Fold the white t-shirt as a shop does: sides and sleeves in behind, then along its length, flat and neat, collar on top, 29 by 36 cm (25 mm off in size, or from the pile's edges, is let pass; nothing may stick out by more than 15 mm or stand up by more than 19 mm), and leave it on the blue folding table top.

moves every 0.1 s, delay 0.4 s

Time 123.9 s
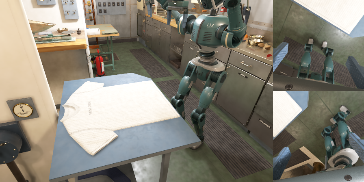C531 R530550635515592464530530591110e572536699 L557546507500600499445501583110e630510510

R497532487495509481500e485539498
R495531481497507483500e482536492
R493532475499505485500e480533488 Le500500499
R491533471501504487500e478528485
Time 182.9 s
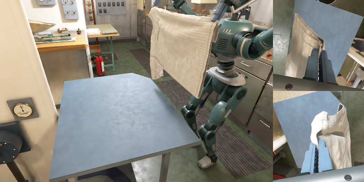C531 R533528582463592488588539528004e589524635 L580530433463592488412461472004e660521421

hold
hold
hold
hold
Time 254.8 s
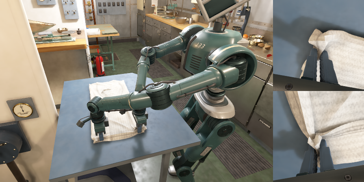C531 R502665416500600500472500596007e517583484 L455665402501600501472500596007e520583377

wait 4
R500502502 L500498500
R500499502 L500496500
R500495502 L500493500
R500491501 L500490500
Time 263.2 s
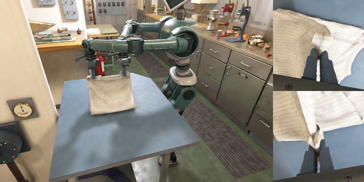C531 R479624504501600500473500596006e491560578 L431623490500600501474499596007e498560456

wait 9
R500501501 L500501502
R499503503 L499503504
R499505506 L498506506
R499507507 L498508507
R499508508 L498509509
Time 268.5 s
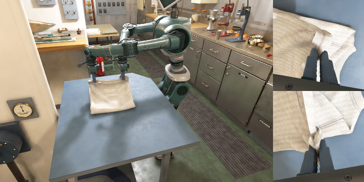C531 R475639519500600500472500596006e485568592 L427639508500600500472500596007e492568472

hold
hold
R500502501 L500502501
R499503503 L499504503
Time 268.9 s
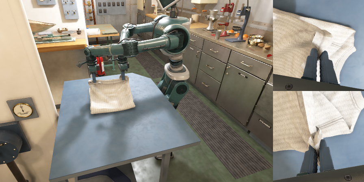C531 R475639519500600500472500596006e485569592 L427639508500600500472500596007e492568472

R498505505499500500500 L498506505499500500500
R498507506 L498507507
R499508507499500499500 L498509509499500499500
R499509508499500499500 L498510509499500499500
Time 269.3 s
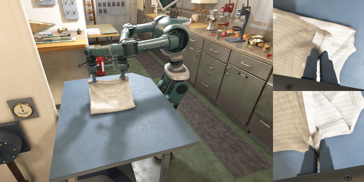C531 R475640520500600500472500596006e484569593 L427640508500600500472500596007e491568473

R498510509498500499500 L498511509499500500500
R498511509 L498511509499500500500
R498511508499500500500 L497511509498500500500
R499510508499500500500 L497511509
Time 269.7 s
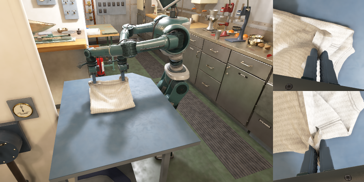C531 R475643523500600498472502596006e483571596 L426644512501600498472502596007e489570477

R498510508 L498511508499500500500
R498510508498500499500 L498511508499500499500
R498510508 L498511508499500499500
R497511509499500500500 L498512509498500500500
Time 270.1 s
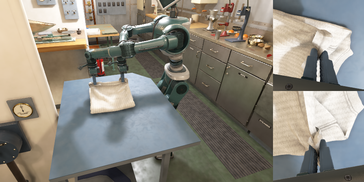C531 R474648526501600496472504596006e482573600 L425649516501600496472504596007e488573482

R498511508499500500500 L498512508498500500500
R498511508498500499500 L498511509
R498511508 L498511508499500499500
R498510508499500500500 L498511508498500500500
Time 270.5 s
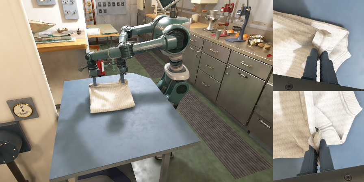C531 R473652530502600494472506596006e481575604 L424653519502600494472506596007e486576488

R498509507498500500500 L499511507
R499509506 L499510506499500500500
R499507505 L498507504
R499504503 L499504504
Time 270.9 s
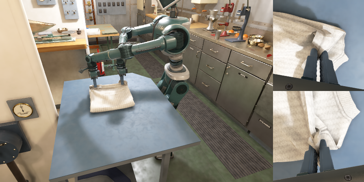C531 R472657534502600492472508596006e480578608 L423658523502600492472509596007e485580494

hold
R500501501 L500501501
hold
hold
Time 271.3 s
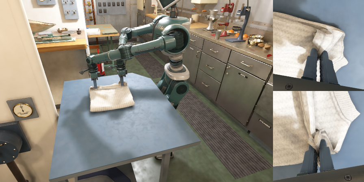C531 R471660536503600491472510596006e480580611 L423661525502600491472510596007e485582498

hold
L500500500500501499500
hold
L500501500500500500500
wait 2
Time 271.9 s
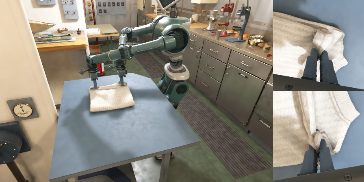C531 R471660536503600491472510596006e480580611 L423662525503600491473510596007e485582498

L499500500
hold
hold
hold
hold
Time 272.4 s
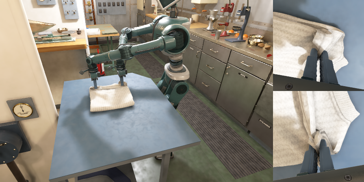C531 R471660536503600491472510596006e480580611 L423662525503600491473510596007e485582499

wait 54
R499500500499500499500
R499499501499500499516 L499501501499500499515
L499501502
R500500502 L500500503
R499500503 L499500503
R499500503 L499500503
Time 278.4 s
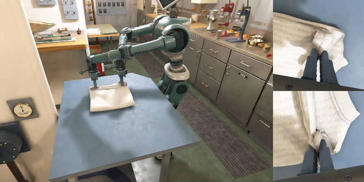C531 R471660536503599490472510596006e480580611 L423662525503600490472510596008e485582500

R499500503501500501500 L499500503501500500500
R499500503502500501500 L499500502502500501500
R498501504503500500500 L499501504503500501500
R498501506503500500500 L498501506503500501500
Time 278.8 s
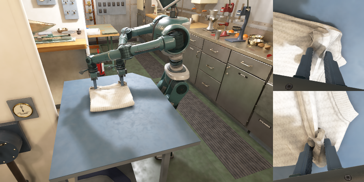C531 R471660537503599490472511595022e480580612 L422662527504599490473511596022e485583502

R498501509502500501500 L498502510503500501500
R497502511502500501500 L497502511503500500500
R496502511503500501500 L497501511502500500500
R496501512503500501500 L497501512502500501500
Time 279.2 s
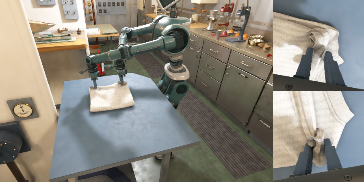C531 R470660539503600493472507596022e480579612 L422662528502600493473507596022e485583501

R497501512503500501500 L497502512503500501500
R497501512 L497502512503500501500
R496501512502500500500 L497502512502500501500
R496502512503500500500 L496501511502500500500
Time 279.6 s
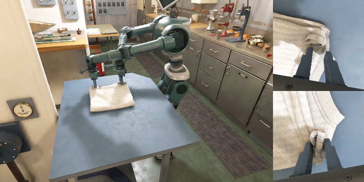C531 R469661543501600497472503596022e480578614 L420662533502600497473504596022e485584505

R497501511503500501500 L497500511503500500500
R497499511503500501500 L497499511503500501500
R497496510 L497497510502500501500
R497492509502500500500 L497493509502500501500
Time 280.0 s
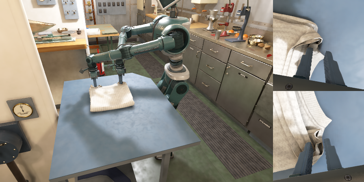C531 R467661549500600500472500596022e479577617 L419663538500600501473500596022e485586511

R498487507 L497487507
R499483505 L498482505
R499480504 L499479504
R499480502 L499480502
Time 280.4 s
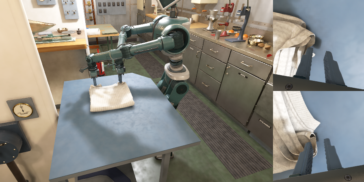C531 R466660554499600504472496596022e479575619 L418662543499600504473496596022e485585514

R499487501 L499487501
hold
hold
hold
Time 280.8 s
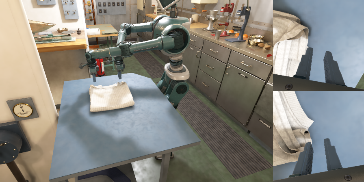C531 R466652556499600505472495596022e478570622 L417654545499600505472495596022e484580512

B500501500
B499504500
B498508500
hold
hold
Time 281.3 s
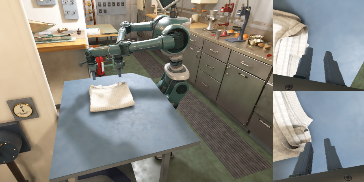C531 R465650556499600505472495596022e478570622 L417652545499600505472495596022e484580511

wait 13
R501500496500500500534 L501500496500500500534
R502500492 L502500491
R503500486 L503500485
R504500482 L504500482
